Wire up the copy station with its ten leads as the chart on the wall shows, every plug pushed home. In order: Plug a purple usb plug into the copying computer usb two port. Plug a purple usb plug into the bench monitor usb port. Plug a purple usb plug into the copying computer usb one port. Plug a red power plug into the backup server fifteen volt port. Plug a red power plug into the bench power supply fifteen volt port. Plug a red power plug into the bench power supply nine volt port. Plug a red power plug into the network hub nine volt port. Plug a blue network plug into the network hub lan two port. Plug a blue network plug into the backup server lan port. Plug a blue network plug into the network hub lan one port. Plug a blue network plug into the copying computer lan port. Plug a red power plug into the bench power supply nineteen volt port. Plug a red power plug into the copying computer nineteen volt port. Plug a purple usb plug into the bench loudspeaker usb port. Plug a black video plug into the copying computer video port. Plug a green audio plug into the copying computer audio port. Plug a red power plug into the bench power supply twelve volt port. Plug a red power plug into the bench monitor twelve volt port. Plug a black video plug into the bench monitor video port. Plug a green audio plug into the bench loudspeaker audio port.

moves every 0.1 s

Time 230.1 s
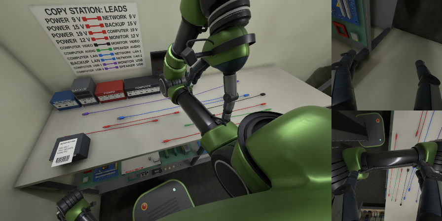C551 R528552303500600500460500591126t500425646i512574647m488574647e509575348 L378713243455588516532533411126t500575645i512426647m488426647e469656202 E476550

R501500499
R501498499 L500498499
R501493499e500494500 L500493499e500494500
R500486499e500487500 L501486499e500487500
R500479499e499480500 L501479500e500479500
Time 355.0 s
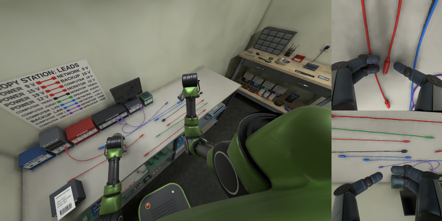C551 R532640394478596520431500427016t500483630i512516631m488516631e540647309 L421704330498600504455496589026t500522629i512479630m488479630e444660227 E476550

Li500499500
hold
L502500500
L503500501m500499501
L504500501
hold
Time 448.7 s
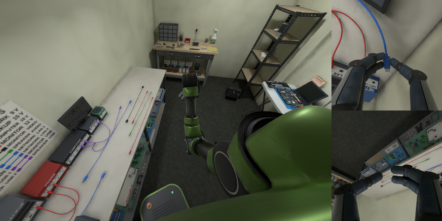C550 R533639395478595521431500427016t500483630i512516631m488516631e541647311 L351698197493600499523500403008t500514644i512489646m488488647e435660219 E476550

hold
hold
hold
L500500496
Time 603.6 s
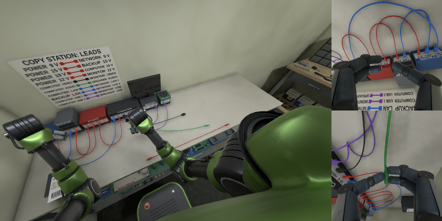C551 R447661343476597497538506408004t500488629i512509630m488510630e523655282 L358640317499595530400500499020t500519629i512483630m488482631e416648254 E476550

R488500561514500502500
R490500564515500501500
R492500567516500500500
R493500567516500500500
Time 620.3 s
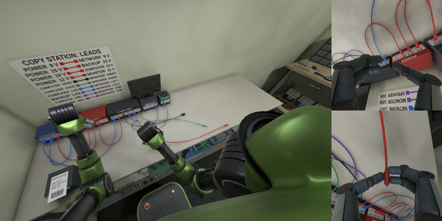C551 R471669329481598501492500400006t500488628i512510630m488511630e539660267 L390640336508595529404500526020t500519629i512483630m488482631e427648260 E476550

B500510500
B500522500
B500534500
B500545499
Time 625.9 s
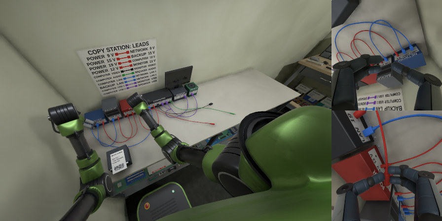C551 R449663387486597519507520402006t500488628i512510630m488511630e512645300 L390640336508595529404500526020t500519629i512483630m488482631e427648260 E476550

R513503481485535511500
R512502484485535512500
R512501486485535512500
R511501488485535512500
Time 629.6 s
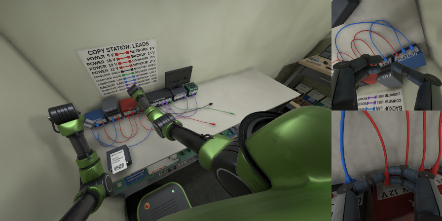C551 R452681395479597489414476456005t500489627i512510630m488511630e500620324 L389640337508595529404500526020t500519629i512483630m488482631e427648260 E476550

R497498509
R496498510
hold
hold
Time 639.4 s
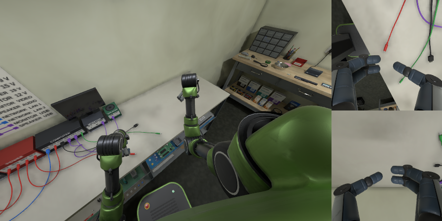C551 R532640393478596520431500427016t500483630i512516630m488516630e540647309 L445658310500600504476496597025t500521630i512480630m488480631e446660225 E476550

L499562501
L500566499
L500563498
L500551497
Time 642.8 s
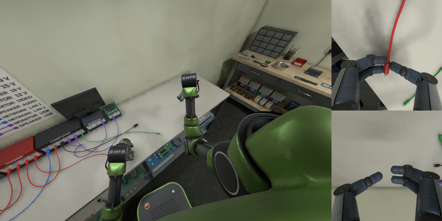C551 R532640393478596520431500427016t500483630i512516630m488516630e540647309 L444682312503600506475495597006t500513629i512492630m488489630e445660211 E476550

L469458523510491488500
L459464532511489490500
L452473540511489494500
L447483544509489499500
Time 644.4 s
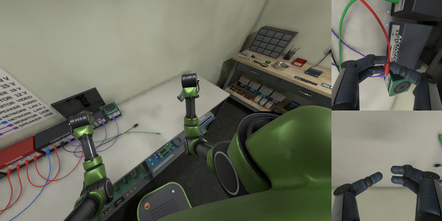C551 R532640393478596520431500427016t500483630i512516630m488516630e540647308 L376664358487594530440468574006t500513629i512492630m488489630e428650255 E476550

L479508511498496507500
L488509507
L494508504
L497508502
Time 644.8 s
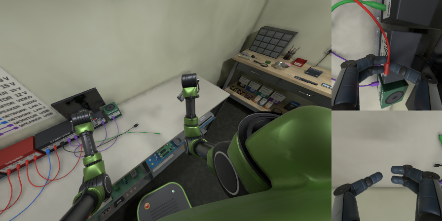C551 R532640393478596520431500427016t500483630i512516630m488516630e540647308 L370667361481594528439466572006t500513629i512492630m488489630e426648259 E476550

L498508502
L499509502
L499510501
L499510501
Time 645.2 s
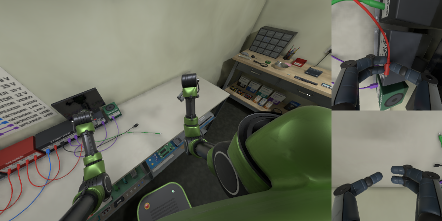C551 R532640393478596520431500427016t500483630i512516630m488516630e540648309 L369669363480594528440465572006t500513628i512492629m488490629e426648259 E476550

hold
hold
hold
L502498494499497499500t500493497i500505499m500504499
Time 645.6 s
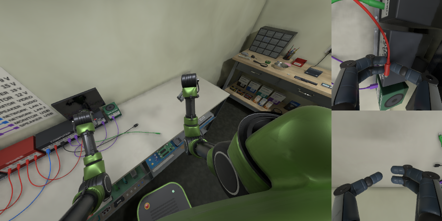C551 R532640394478596520431500427016t500483630i512516630m488516630e539648309 L369669363480594529440465572006t500514628i512492629m488490629e425648260 E476550

L506489487499493498500t500491496i500507498m500506498
L512487479498486496500
L516487474498479494500
L518492471499471492500
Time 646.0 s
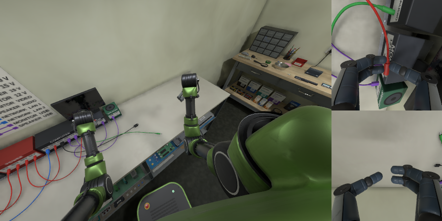C551 R532640393479596520431500427016t500483630i512516630m488516630e540647308 L372666357480595524430469564005t500512628i512492630m488489630e428649258 E476550

L516497471500466490500
L514500473503463489500
L512501476505463488500
L510500479507463488500
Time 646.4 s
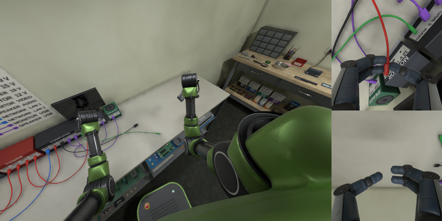C551 R532640393478596520431500427016t500483630i512516630m488516630e540647308 L377666349483597520408477532005t500512628i512492630m488489630e430650257 E476550

L508500481508463488500
L506499482509462489500
L504499484509462490500
L502499486509462491500
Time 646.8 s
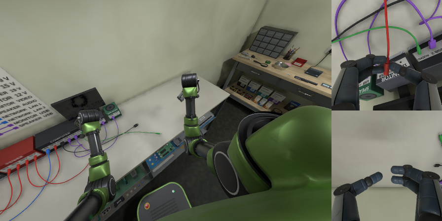C551 R532640393478596520431500427016t500483630i512516630m488516630e540647308 L379666343486596523401489490005t500512628i512492630m488489630e431650258 E476550

L499501488507462492500
L494506492504462493500
L490513497499463493500
L485523506491471492500
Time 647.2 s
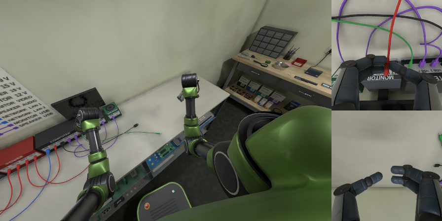C551 R532640393478596520431500427016t500483630i512516630m488516630e540647309 L378667341485596524411498454005t500512628i512492630m488489630e429647262 E476550

L482531513485481491500
L482532516483490490500
L484528515485496491500
L487520511490499494500
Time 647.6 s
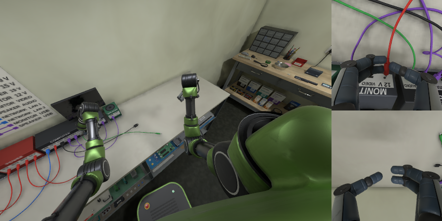C551 R532640393479596520431500427016t500483630i512516630m488516630e540647308 L373677344491599506423497436005t500512628i512492630m488489630e422637274 E476550

L491513508494500496500
L495507504
hold
hold
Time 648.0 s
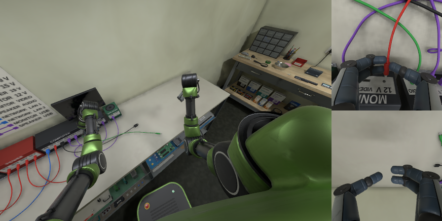C551 R532640393478596520431500427016t500483630i512516630m488516630e540648308 L370681347496600499424496436005t500512628i512492630m488489630e420632279 E476550

hold
hold
L499499501499501500500
L498498503499502499500
L496497505498503498500
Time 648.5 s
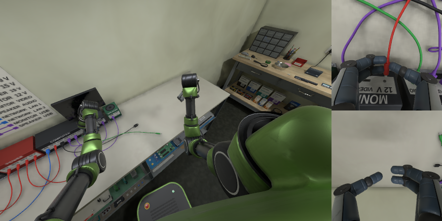C551 R532640393478596520431500427016t500483630i512516630m488516630e540647308 L370681348496600498423496437005t500512628i512492630m488489630e419631280 E476550

L496497506
L496498505
L497499504499501499500
L496498503
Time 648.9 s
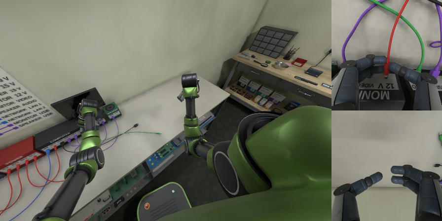C551 R532640393478596520431500427016t500483630i512516630m488516630e540648308 L369681350498600496422496438005t500512628i512492630m488489630e418628282 E476550

L496499503
L496499503
L497499503
L497498503
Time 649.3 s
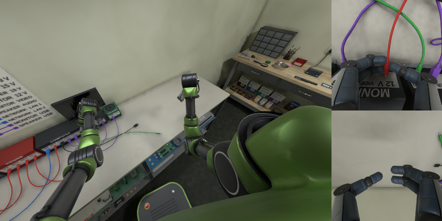C551 R532640393478596520431500427016t500483630i512516630m488516630e540648309 L368681351498600496421496438005t500512628i512491631m488489630e417626284 E476550

L498499502
hold
hold
hold
L497498503498501499500t500490494i500509495m500509496
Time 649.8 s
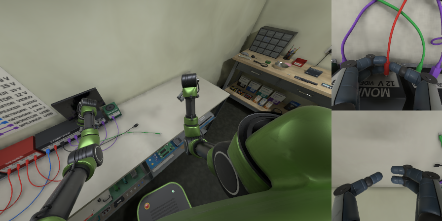C551 R532640393478596520431500427016t500483630i512516630m488516630e540647309 L367681351498600496421496438005t500512628i512491631m488489630e416625285 E476550

L495497504496502497500t500489493i500510494m500509495
L494497505
L494497506
L493498507
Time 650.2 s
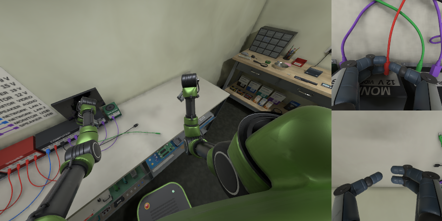C551 R532640393478596520431500427016t500483630i512516630m488516630e540648309 L367681352500600492420496440005t500512628i512491631m488490630e415621288 E476550

L493498507
hold
hold
L498498502
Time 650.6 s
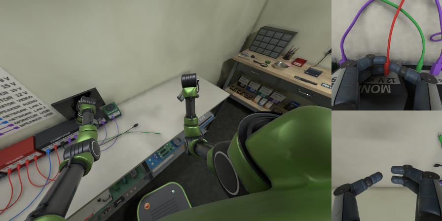C551 R532640394478596520431500427016t500483630i512516630m488516630e539648309 L366681353500600493420496440005t500512628i512491631m488490630e414620289 E476550

L500498499
L500498498
hold
hold
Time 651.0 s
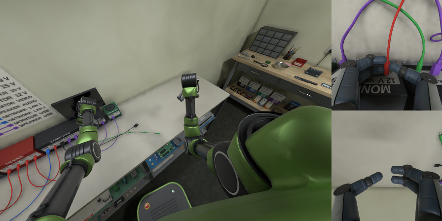C551 R532640393478596520431500427016t500483630i512516630m488516630e540647309 L367681352500600493420496440005t500512628i512491631m488490630e415621287 E476550

hold
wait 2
Lt500491495i500508495m500508496
L500498499t500496498i500502497m500503498
Lt500502501i500495499m500497500
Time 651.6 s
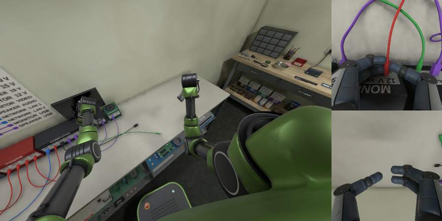C551 R532640393478596520431500427016t500483630i512516630m488516630e540647308 L367681352500600493420496440006t500512628i512491631m488489630e415621287 E476550

Lt500505502i500493500m500495501
Li500493500m500495500
Lt500504502i500496501m500496501
Lt500502500m500497500
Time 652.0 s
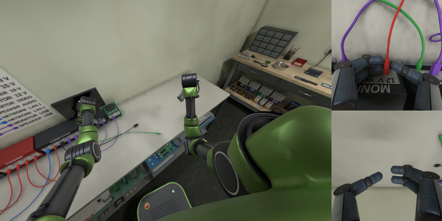C551 R532640393478596520431500427016t500483630i512516630m488516630e540647308 L367681352500600493420496440016t500517630i512484631m488484631e415621287 E476550

Lt500501500m500497500
L501499498t500500499m500498500
Lt500499500
hold
L501499498
L501495498m500501500
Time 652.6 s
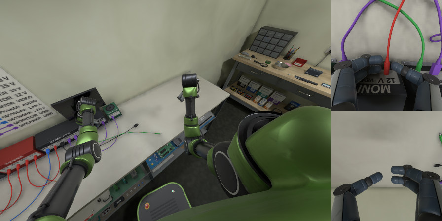C551 R532640393478596520431500427016t500483630i512516630m488516630e540648308 L367681352500600493420496440017t500517630i512484631m488482631e415621287 E476550

L501489498m500502500
L502480498502500501500
L504473497506500503500
L507468494510500506500
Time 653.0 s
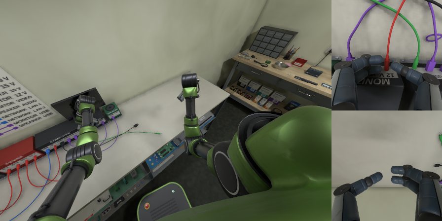C551 R532640393478596520431500427016t500483630i512516630m488516630e540648308 L367676352499600495420496440016t500517630i512484631m488484631e416623285 E476550

L512466489515500509500
L515464483518500511500
L519463477520500512500
L520464472520500511500
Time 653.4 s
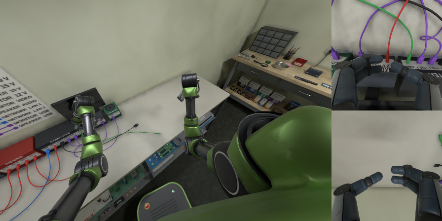C551 R532640393478596520431500427016t500483630i512516630m488516630e540648308 L371664348488598513420499439016t500517630i512484631m488484631e422636275 E476550

L519467470518500510500
L515472473514500508500
L512479479510500505500
L508486486506500503500
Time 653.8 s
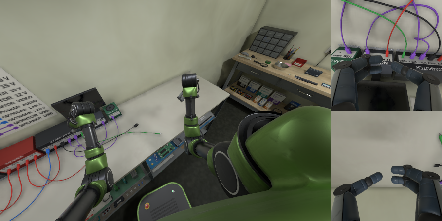C551 R532640393478596520431500427016t500483630i512516630m488516630e540647309 L376655340479593530420502440016t500517630i512484631m488484631e428646264 E476550

L504493492
hold
hold
hold
Lt500501500
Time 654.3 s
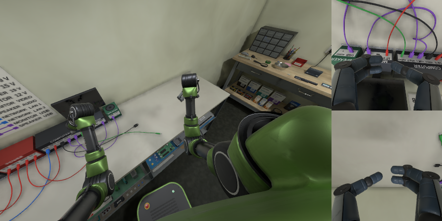C551 R532640393478596520431500427016t500483630i512516630m488516630e540647308 L377653339478592533420502440016t500517630i512484631m488484631e429647262 E476550

Lt500507506i500494506m500493506
Lt500525516i500476515m500476515
Lt500545517i500460517m500460517
Lt500548511i500453511m500453511
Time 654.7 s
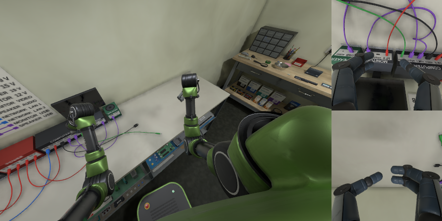C551 R532640393478596520431500427016t500483630i512516630m488516630e540647308 L377653339478592533420502439057t500538644i512464645m488464645e429647262 E476550

hold
Lt500519497i500478498m500479498
Lt500508498m500490498
hold
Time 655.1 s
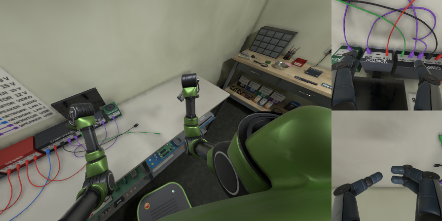C551 R532640393478596520431500427016t500483630i512516630m488516630e540648308 L377653339478592533420502439126t500574646i512428647m488428647e429647262 E476550

L502500500500501500500t500497499i500502499m500503499
L510500505499507499500t500488500i500511500m500511500
L520501512497514498500m500511500
L532502519494522498500t500489500i500510500m500511500
